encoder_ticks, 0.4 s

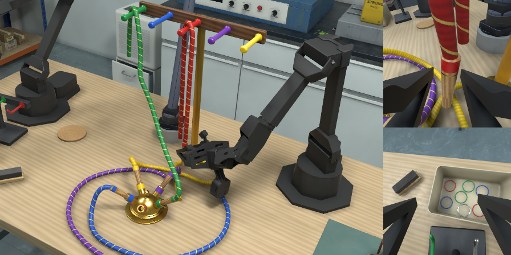R joints -15 -38 135 20 56 153, 322 -481 195, 52 16 -84, 11 -99 -11, 66. L joints 44 5 140 95 56 27, 184 117 91, -30 -86 -42, -89 41 -19, 29. Camera 1164 497 862, -78 -29 -55, -38 93 5
1874,1619,3578,2280,2685,3784,66,2550,2100,3643,3125,2680,2356,29

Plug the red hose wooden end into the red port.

1874,1619,3578,2280,2685,3784,66,2531,2071,3640,3056,2707,2360,3
